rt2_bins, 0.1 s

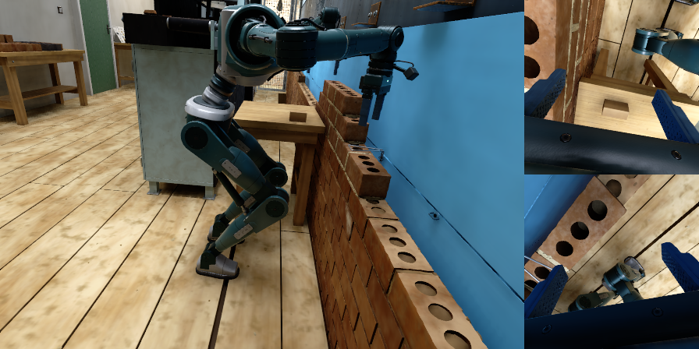R 402 -342 806, 0 0 -100, -54 -84 0, 110. L 315 140 891, 1 1 -100, -100 0 -1, 102. Base. Camera 124 -1209 979, -2 92 -40, 100 5 7

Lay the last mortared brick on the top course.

1 128 128 128 128 128 128 0 128 128 128 128 128 128 19 128 128 128
